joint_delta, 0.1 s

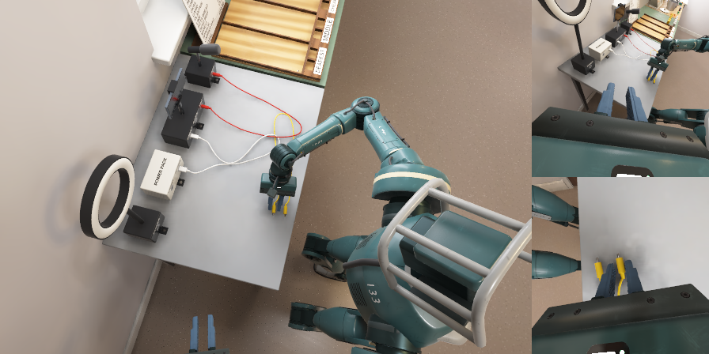R joints 36 58 -51 115 -93 73 -53, 368 -170 815, -6 50 -86, 99 13 1, 19. L joints 62 68 -38 108 -60 67 -34, 464 209 1112, 30 -81 -50, -94 -35 0, 22. Torso joints 353. Base. Camera 381 148 1985, 3 -33 -94, -97 -24 5

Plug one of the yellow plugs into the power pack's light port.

R500501498498494501498483 L501498499498499501501501
